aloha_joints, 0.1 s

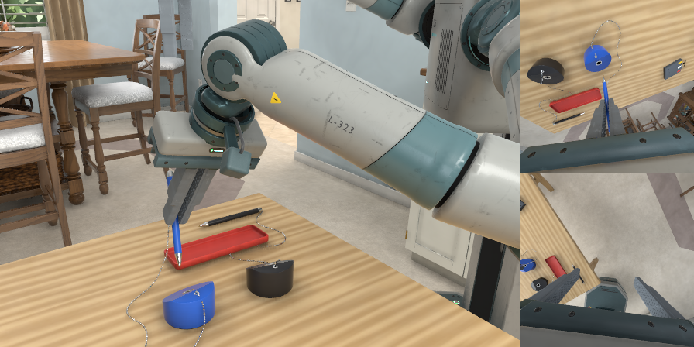R joints 115 -4 -99 52 -64 97 -125, 676 83 312, 0 0 -100, 0 -100 0, 128. L joints 30 68 -12 106 85 -81 -37, 596 465 124, 42 -34 -84, 82 54 20, 8. Torso joints 582. Camera 432 1013 394, 8 -93 -36, -100 -8 -1
[0.517, 1.191, -0.211, 1.857, 1.489, -1.419, -0.649, 0.06, 1.999, -0.071, -1.730, 0.904, -1.121, 1.690, -2.174, 1.00, 0.582]

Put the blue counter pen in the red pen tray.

[0.591, 1.174, -0.286, 1.938, 1.405, -1.477, -0.753, 0.00, 1.999, -0.070, -1.730, 0.904, -1.121, 1.690, -2.174, 1.00, 0.582]
